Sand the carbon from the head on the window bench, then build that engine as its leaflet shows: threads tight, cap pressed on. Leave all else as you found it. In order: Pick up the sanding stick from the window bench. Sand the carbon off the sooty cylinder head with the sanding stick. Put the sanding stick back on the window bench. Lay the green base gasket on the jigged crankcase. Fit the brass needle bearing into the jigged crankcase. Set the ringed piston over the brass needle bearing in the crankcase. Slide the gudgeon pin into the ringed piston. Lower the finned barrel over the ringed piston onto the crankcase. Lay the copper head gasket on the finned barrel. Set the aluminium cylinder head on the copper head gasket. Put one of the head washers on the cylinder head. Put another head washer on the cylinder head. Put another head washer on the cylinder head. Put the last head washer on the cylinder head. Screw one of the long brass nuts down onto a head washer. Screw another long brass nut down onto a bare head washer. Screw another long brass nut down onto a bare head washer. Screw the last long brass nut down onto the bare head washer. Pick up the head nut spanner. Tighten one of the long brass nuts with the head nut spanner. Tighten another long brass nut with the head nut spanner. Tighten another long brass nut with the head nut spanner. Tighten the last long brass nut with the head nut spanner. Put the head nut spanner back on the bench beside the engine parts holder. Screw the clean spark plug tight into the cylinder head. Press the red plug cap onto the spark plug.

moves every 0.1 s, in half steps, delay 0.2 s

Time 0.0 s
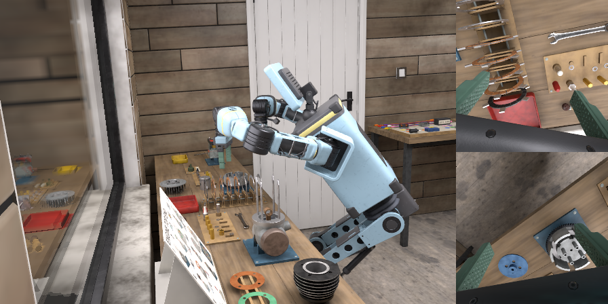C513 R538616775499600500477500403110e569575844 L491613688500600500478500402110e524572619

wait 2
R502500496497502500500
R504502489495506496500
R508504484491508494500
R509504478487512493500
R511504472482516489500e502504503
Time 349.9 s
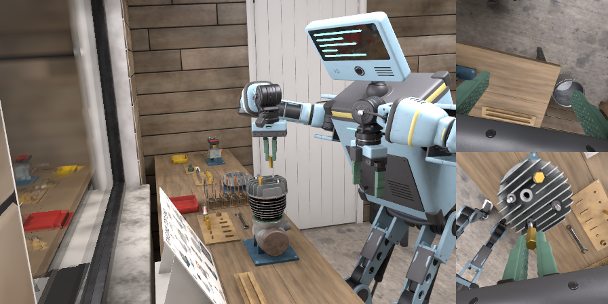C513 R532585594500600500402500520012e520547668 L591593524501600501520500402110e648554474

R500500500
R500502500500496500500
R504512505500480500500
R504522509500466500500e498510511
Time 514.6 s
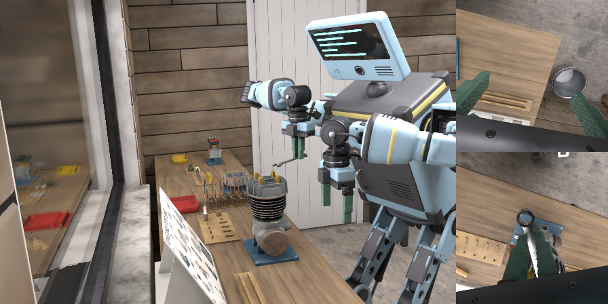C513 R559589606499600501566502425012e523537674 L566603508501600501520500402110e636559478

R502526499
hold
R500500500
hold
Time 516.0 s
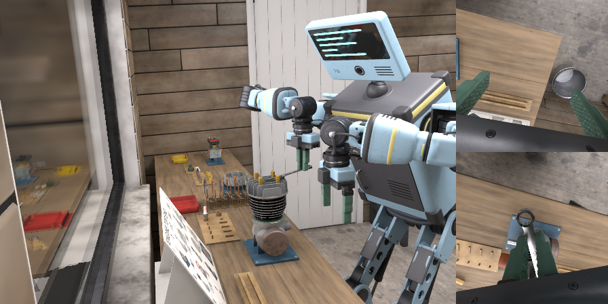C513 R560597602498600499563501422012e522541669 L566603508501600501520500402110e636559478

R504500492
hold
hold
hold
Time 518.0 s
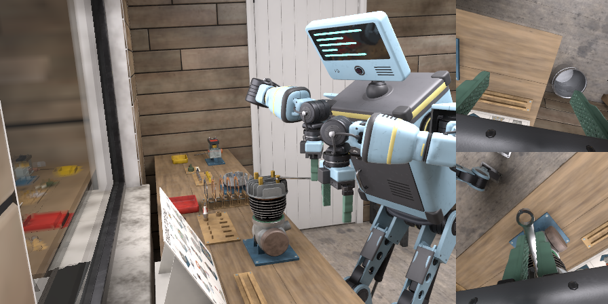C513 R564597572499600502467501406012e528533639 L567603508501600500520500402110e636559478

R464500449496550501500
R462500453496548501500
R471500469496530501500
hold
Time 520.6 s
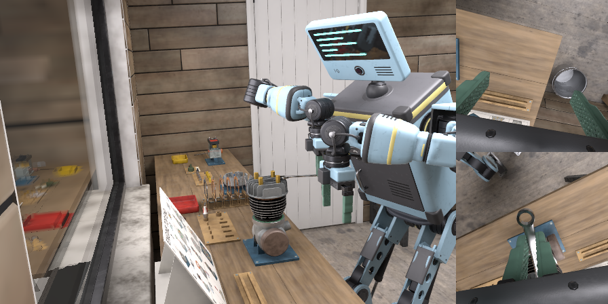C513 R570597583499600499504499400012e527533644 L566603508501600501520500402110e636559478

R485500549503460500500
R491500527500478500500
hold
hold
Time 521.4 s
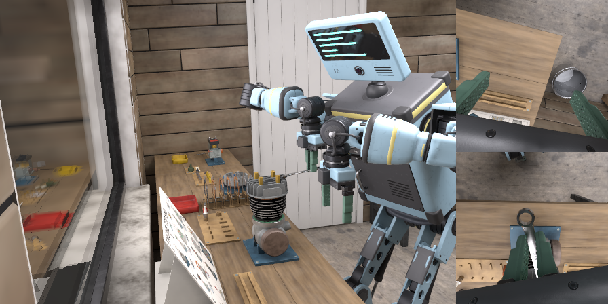C513 R566597597499600500542500409012e522538660 L566603508501600501520500402110e636559478

R495500494
R498500494
R501500492
R502500489498504501500
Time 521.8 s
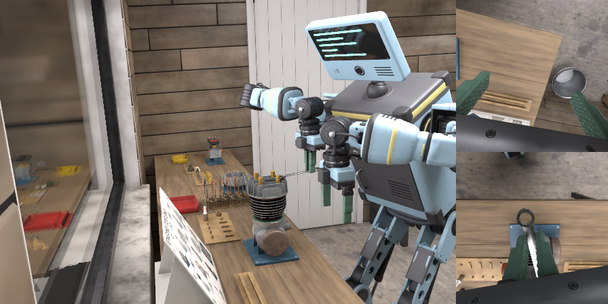C513 R565597596499600501540501409012e523538659 L566603508501600501520500402110e636559478

R500500487498506501500
R501498492
R502498496500500500500
hold
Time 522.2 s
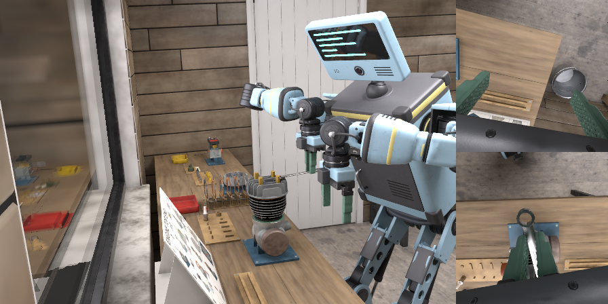C513 R565598593498600500537501407012e523538657 L566603508501600501520500402110e636559478

hold
R498500491498502501500
R495500484498508501500
R494500482500510500500
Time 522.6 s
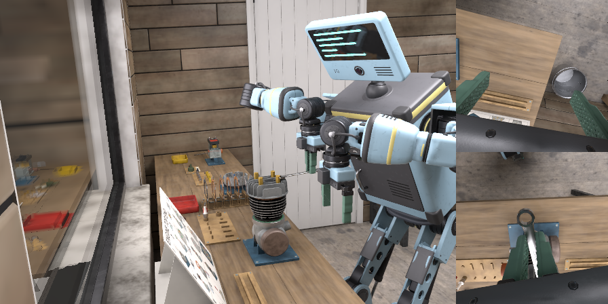C513 R565597593498600501536501407012e523538656 L566603508501600501520500402110e636559478

R497500482500512500500
R503500470500526500500e506488475
R507500457500540500500e511482462
R507500447497548500500
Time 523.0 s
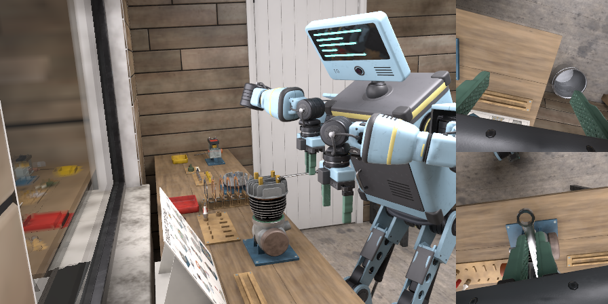C513 R564597589498600501526501403012e523538654 L566603508501600501520500402110e636559478

R502500440497552500500
R496500438497552500500
R491500439494552499500
R486500438493552500500
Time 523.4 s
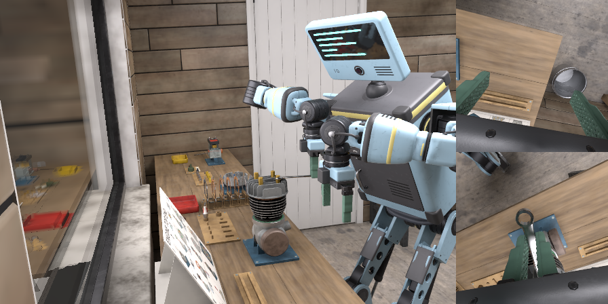C513 R565598580499600503492503400012e526535644 L566603509501600500520500402110e636559478

R480500437494552502500
R474500439494552502500e514494469
R468500441494554502500e513492475
R462500443494554502500e511494479
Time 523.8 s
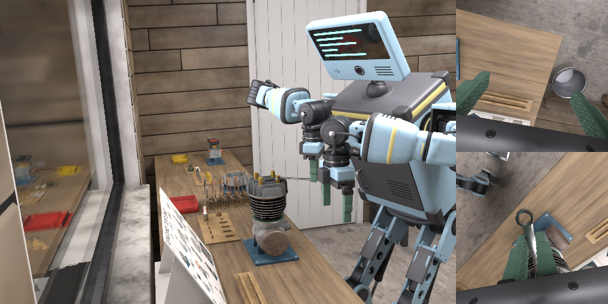C513 R563597569500600503457503410012e529534636 L567603509501600500520500402110e636559478

R460500450494550502500
R468500464495534504500
hold
R485500484
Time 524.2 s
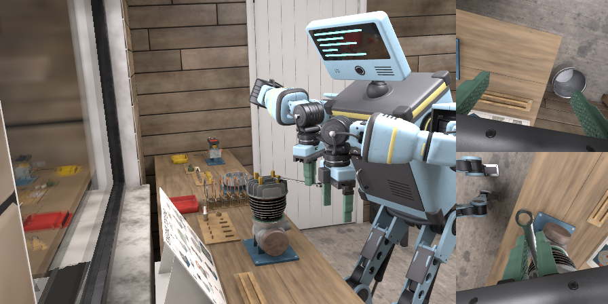C513 R558597561501600503430503428012e531533631 L567603509501600500520500402110e636559478

hold
hold
R491500492494498505500
R497500500492488503500
R504500505496484501500
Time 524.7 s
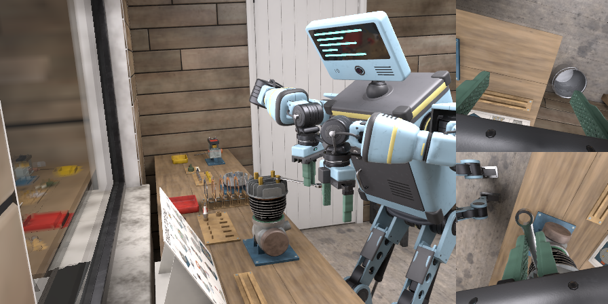C513 R558597561501600503429502429012e531534630 L567603509501600500520500402110e636559478

R508500511498482501500
R506500508498486501500
R502500503500492500500
hold
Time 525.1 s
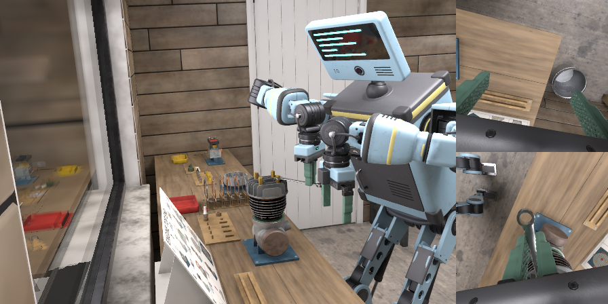C513 R559598562499600500437500422012e531533632 L566603508501600501520500402110e636559478

hold
R514498492
R529498488498496501500
R534500499498486501500
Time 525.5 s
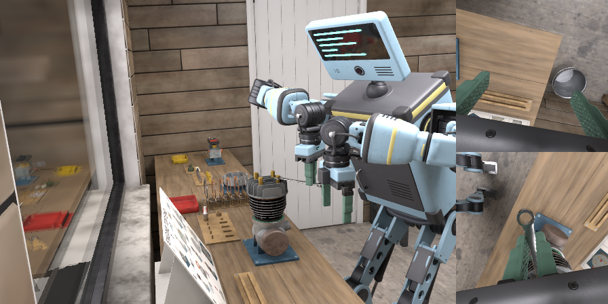C513 R560598562499600501438500422012e530533633 L566603508501600501520500402110e636559478

R533500520500472500500
R530500555502450499500e487496533
R529498584502430499500e480496553
R520498598500420500500
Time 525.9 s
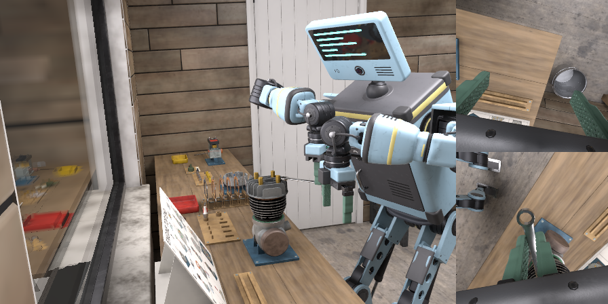C513 R567598564499600500451500413012e531533631 L566603508501600501520500402110e636559478

R508498602502416499500
R491498597503422500500
R480500586503430500500
R478502567503444500500
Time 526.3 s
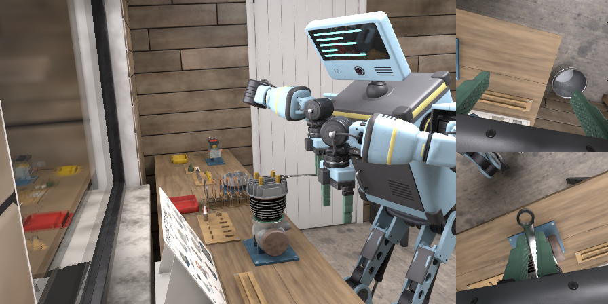C513 R570597586499600500510500400012e526534645 L566603508501600501520500402110e636559478

R482500549502460499500
R491500527500478500500
hold
hold
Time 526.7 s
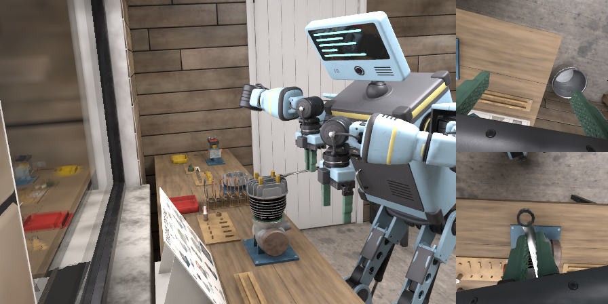C513 R566597599499600500546500411012e522539661 L566603508501600501520500402110e636559478

hold
R494500492502504499500
R491500484502506499500
R492500486
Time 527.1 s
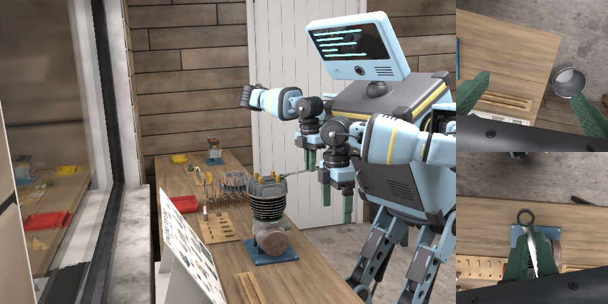C513 R566597599499600500547501412012e522539662 L566603508501600501520500402110e636559478

R494498492
R498498494e504492495
R500500490
R500500487498504501500
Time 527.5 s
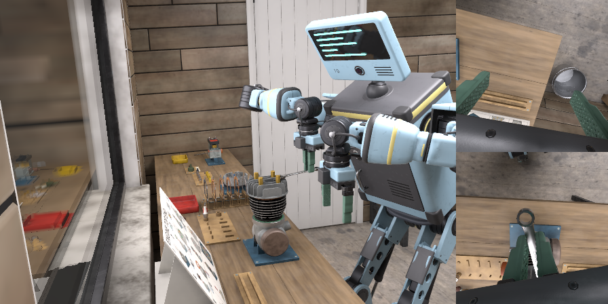C513 R564597597500600501545501411012e522540661 L566603508501600501520500402110e636559478

R503500488500506500500
R501500492
hold
hold
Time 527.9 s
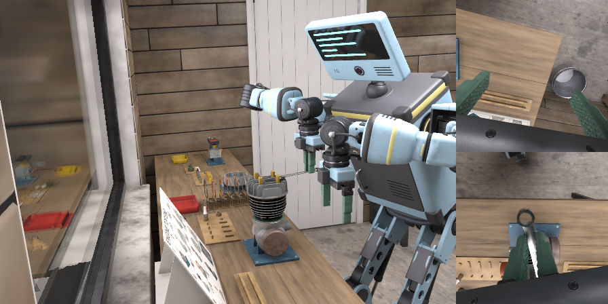C513 R564597595499600502541502409012e522539658 L566603508501600501520500402110e636559478

hold
R498500491498504501500
R498500484498508501500
R497500482500510500500
R497498482500512500500
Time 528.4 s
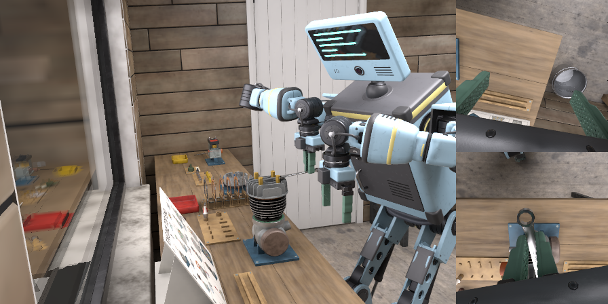C513 R564598594499600501539501408012e523538658 L566603508501600501520500402110e636559478

R504500472500524500500
R508500461500534500500
R506500465497528500500
hold
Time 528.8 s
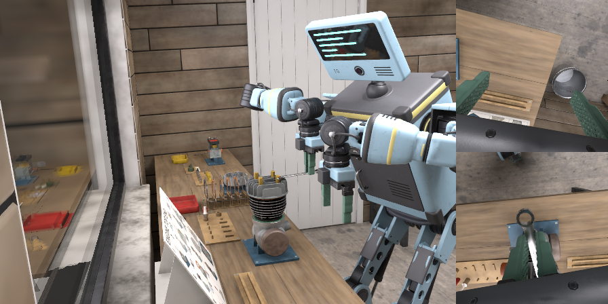C513 R564598590499600502528502404012e523538653 L566603508501600500520500402110e636559478

hold
hold
R503498480
R503498475494510499500
R504498472494514499500
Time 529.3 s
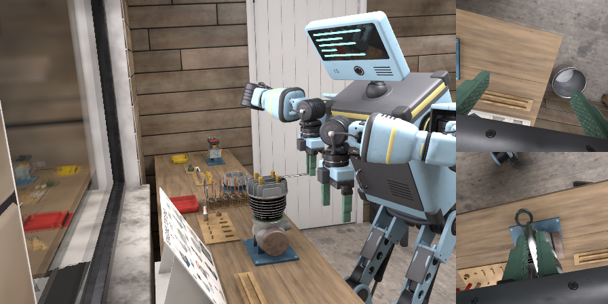C513 R564598588499600504519504402012e524537650 L566603509501600500520500402110e636559478

R504500469493516498500
R503500468492518499500
R503500468493516500500
R501498469493516500500
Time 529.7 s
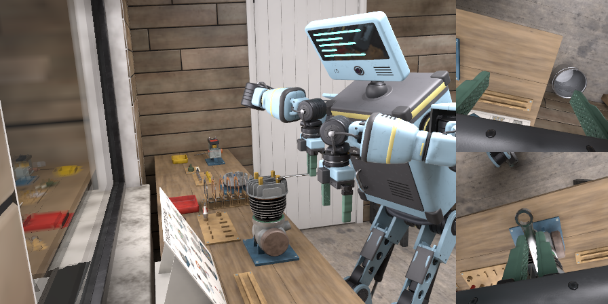C513 R565598586499600504513504401012e524537649 L566603509501600500520500402110e636559478

R501498469492516499500
R500498467492518499500e506492491
R500500467493518500500
R499500466493518500500
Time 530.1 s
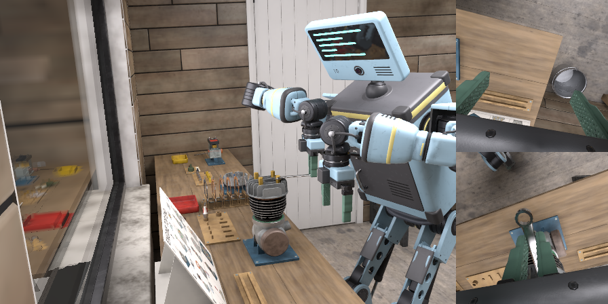C513 R565598584499600504505504400012e525536646 L566603509501600500520500402110e636559478

R499498466493516500500
R499498466493516500500
R497498467493516500500
R496498465493518500500
